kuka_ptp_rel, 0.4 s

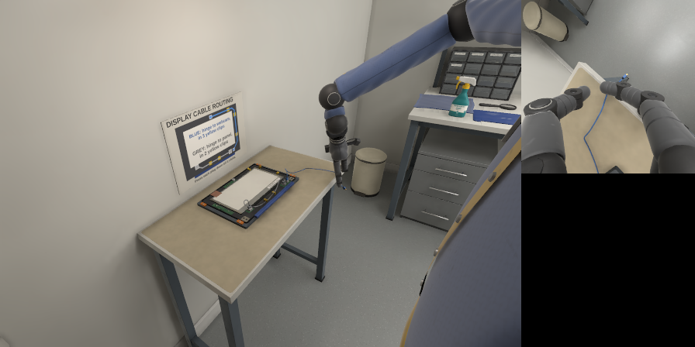R joints 90 63 -122 105 -73 -29 3, 641 -604 862, 8 -40 -91, -64 68 -35, 57, tips 0 -42 177, 15 -4 167, -15 78 179. Torso joints 830. Base. Camera 164 330 1468, 61 -59 -52, -72 -70 -5

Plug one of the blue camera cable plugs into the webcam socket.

PTP_REL {A1 -0.58, A2 4.25, A3 2.48, A4 0.76, A5 3.59, A6 3.31, A7 4.77}
GRIP(69.4)
SET_middle({middle_x 0.0, middle_y 18.0, middle_z -6.7})
SET_base({forward 0.0, left 0.0, turn_left -0.05})
